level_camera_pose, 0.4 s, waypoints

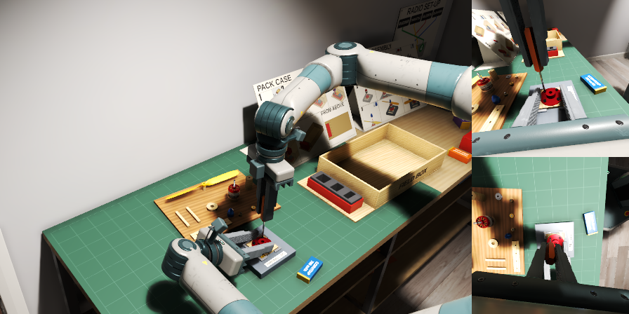R 104 713 828, 0 100 -1, 48 -1 -88, 20. L 99 787 802, 70 37 61, 66 0 -75, 45. Base. Camera 835, 3 56 83, 100 -5 0
R526678457500600499548499412020 L525697451570537561566500425045 B500500500

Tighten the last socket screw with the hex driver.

R526679457501600500474500403000
